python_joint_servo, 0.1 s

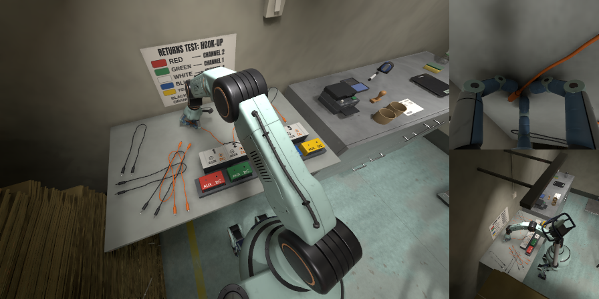R joints -12 51 66 12 44 -140, 640 186 862, 15 21 -97, -81 59 0, 23, tips 0 -20 132, 16 9 130, -18 10 133. Torso joints 268. Base. Camera 37 188 1503, 51 -16 -85, -31 -95 0
arm.servo_j([-0.212, 0.889, 1.158, 0.205, 0.769, -2.437])
arm.gripper.move(0.023)
arm.move_thumb(0.000, -0.020, 0.132)
arm.move_index(0.016, 0.009, 0.130)
arm.move_middle(-0.018, 0.010, 0.133)
torso.move(0.268)
base.move(0.000, 0.000, 0.000)

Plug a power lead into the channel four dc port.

arm.servo_j([-0.212, 0.900, 1.154, 0.209, 0.758, -2.442])
arm.gripper.move(0.024)
arm.move_thumb(0.000, -0.018, 0.132)
arm.move_index(0.017, 0.009, 0.134)
arm.move_middle(-0.016, 0.009, 0.133)
